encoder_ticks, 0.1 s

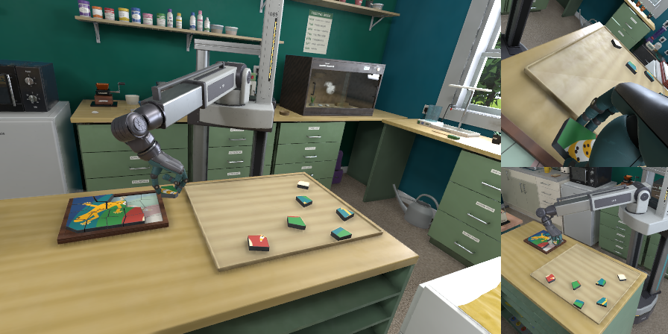R joints 16 81 214 24 -107 -135, 644 -109 75, 2 -4 -100, -51 86 -4, 41, tips 15 17 122, 24 72 123, 7 74 123, -8 29 64, -17 31 56. Torso joints 703. Base. Camera 1405 136 490, -92 0 -38, -4 100 9
2230,2975,214,2320,836,513,41,15,17,122,24,72,123,7,74,123,-8,29,64,-17,31,56,703,0,0,2048

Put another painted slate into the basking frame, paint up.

2257,2984,223,2260,854,464,26,16,30,120,23,67,122,6,67,122,-8,29,63,-16,31,57,703,0,0,2048
